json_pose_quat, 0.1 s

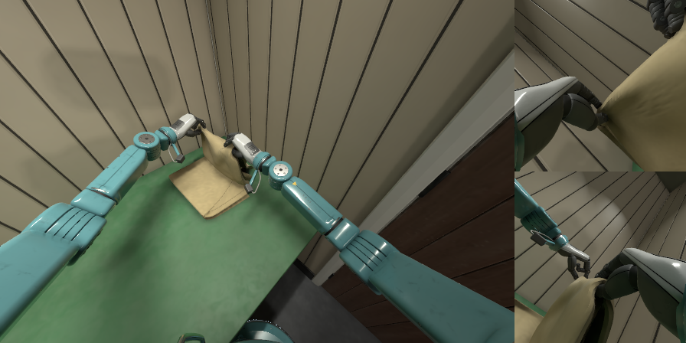R 640 100 199, 62 62 -48, 34 34 88, 1, tips 15 36 126, 21 52 126, 6 53 127. L 760 221 194, 70 -29 -65, -52 41 -75, 0, tips 13 -41 123, 17 -58 125, 6 -45 63. Base. Head 0 45. Camera 151 0 563, 71 0 -71, 0 -100 0
{"right": {"position": [0.640, 0.100, 0.199], "rotation": [0.195, 0.331, 0.794, 0.471], "gripper": 0.001, "thumb": [0.015, 0.036, 0.126], "index": [0.021, 0.052, 0.126], "middle": [0.006, 0.053, 0.127]}, "left": {"position": [0.760, 0.221, 0.194], "rotation": [0.262, -0.435, 0.798, -0.324], "gripper": 0.000, "thumb": [0.013, -0.041, 0.123], "index": [0.017, -0.058, 0.125], "middle": [0.006, -0.045, 0.063]}, "base": [0.000, 0.000, 0.000], "head": [-0.002, 0.786]}

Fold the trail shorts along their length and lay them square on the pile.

{"right": {"position": [0.634, 0.106, 0.194], "rotation": [0.194, 0.333, 0.797, 0.466], "gripper": 0.000, "thumb": [0.019, 0.075, 0.107], "index": [0.019, 0.030, 0.114], "middle": [0.005, 0.037, 0.119]}, "left": {"position": [0.754, 0.227, 0.189], "rotation": [0.258, -0.433, 0.801, -0.323], "thumb": [0.019, -0.068, 0.110], "index": [0.021, -0.029, 0.110]}, "head": [-0.004, 0.786]}
